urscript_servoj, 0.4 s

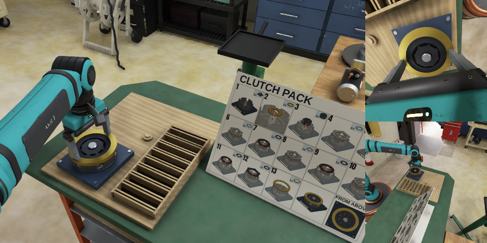R joints -28 4 92 0 84 -63, 625 301 992, 0 0 -100, -100 -2 0, 110. Base. Camera 239 -284 1629, 62 44 -65, 57 -82 -1
servoj([-0.4906, 0.0693, 1.6040, -0.0013, 1.4654, -1.1028])
rq_move(0)
set_base([0.000, 0.000, 0.0000])

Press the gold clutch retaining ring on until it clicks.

servoj([-0.4901, 0.0713, 1.6302, -0.0011, 1.4379, -1.1032])
